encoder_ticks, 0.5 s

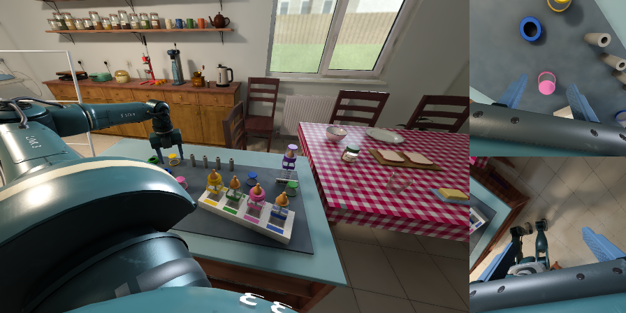R joints -17 142 42 87 -41 103 -150, 392 -276 476, 0 0 -100, 0 -100 0, 110. L joints 63 107 -75 91 -82 79 -128, 269 626 136, 0 -1 -100, 92 -39 0, 66. Torso joints 389. Base. Head 46 36. Camera 90 63 533, 56 58 -59, 72 -69 0
1856,3658,2531,3035,1585,3223,346,110,2762,3262,1194,3086,1115,2943,589,66,389,0,0,2048,2573,2458

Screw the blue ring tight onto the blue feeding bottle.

1856,3658,2531,3035,1585,3223,346,110,2710,3177,1090,2824,1196,2827,613,66,389,0,0,2048,2572,2458
